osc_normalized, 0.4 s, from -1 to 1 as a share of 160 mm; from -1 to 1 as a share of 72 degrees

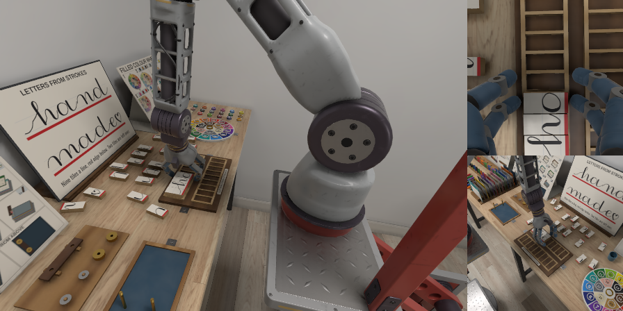R 627 -193 35, 2 -41 -91, -100 -2 -1, 65, tips 18 -40 146, 18 40 147, -18 40 146, -18 -40 146. Base. Camera 399 419 521, 10 -84 -54, -98 -18 9

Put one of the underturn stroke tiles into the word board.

[0.043, 0.015, 0.128, -0.006, 0.004, 0.007, -0.04, 0.000, 0.000, 0.000, 0.000, 0.000, 0.000, 0.000, -0.010, 0.000, 0.000, 0.000, 0.000, 0.000, 0.000, 0.000]
